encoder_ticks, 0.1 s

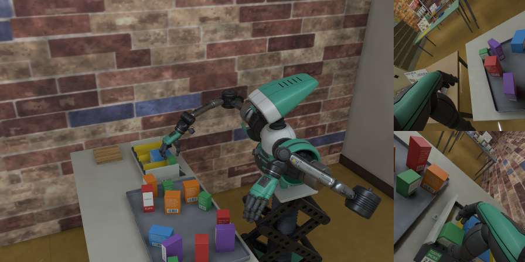R joints 125 79 -116 118 73 -55 35, 513 -293 943, 1 0 -100, 98 18 1, 52, tips 15 13 124, 24 80 125, 7 80 125, -10 40 58, -22 40 53. L joints 109 117 -60 144 87 -96 53, 299 402 1086, -1 1 -100, -87 -50 0, 96, tips 15 12 123, 21 -106 124, 4 -106 125, -13 -107 122, -28 -104 102. Torso joints 216. Base. Camera 723 1373 1914, -19 -88 -44, -98 21 0
3466,2949,723,3392,2879,1428,2442,52,15,13,124,24,80,125,7,80,125,-10,40,58,-22,40,53,3284,3383,1362,3682,3042,961,2648,96,15,12,123,21,-106,124,4,-106,125,-13,-107,122,-28,-104,102,216,0,0,2048

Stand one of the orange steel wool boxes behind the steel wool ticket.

3485,2910,720,3381,2928,1437,2399,61,15,9,124,24,84,125,7,85,125,-10,41,62,-21,39,57,3281,3385,1356,3684,3037,967,2648,96,15,12,123,21,-106,124,4,-106,125,-13,-107,122,-28,-104,102,218,0,0,2048
